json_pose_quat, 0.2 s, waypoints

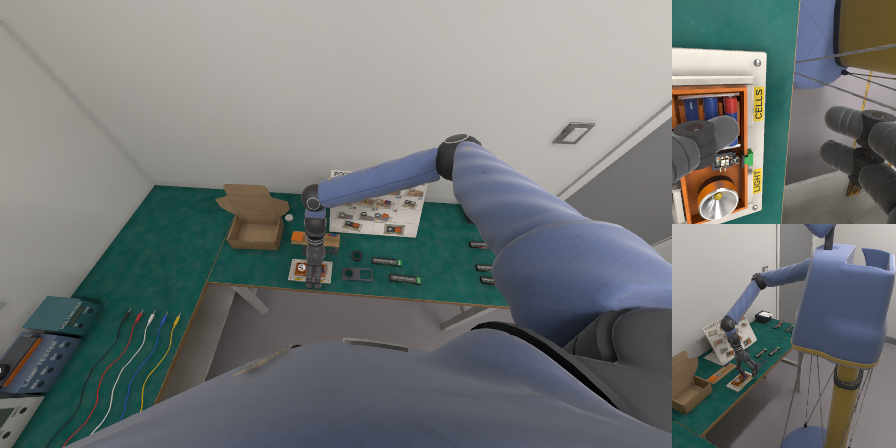R 476 42 56, -41 7 -91, -89 15 42, 65, tips 0 -47 170, 15 40 170, -15 40 170. Base. Head -5 55. Camera 132 -11 934, 57 -5 -82, -9 -100 0
{"arm": {"position": [0.476, 0.042, 0.056], "rotation": [0.138, 0.631, -0.746, -0.166], "gripper": 0.065, "thumb": [0.000, -0.047, 0.170], "index": [0.015, 0.040, 0.170], "middle": [-0.015, 0.040, 0.170]}, "base": [0.000, 0.000, 0.000], "head": [-0.087, 0.960]}

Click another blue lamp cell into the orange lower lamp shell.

{"arm": {"position": [0.469, 0.043, 0.054], "rotation": [0.146, 0.630, -0.743, -0.174], "gripper": 0.049, "thumb": [0.000, -0.028, 0.166], "index": [0.015, 0.041, 0.170], "middle": [-0.015, 0.041, 0.170]}}
